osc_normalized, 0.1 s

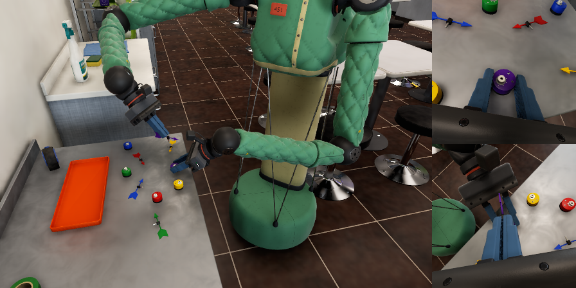R 687 -188 146, -9 66 -74, 99 14 0, 1. L 678 -158 18, 33 -75 -58, -92 -40 0, 29. Camera 1257 354 639, -70 -43 -57, -52 85 0

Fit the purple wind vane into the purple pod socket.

[0.000, 0.000, 0.000, 0.000, 0.000, 0.000, 1.00, -0.002, -0.001, 0.035, 0.001, 0.001, -0.007, 0.98]
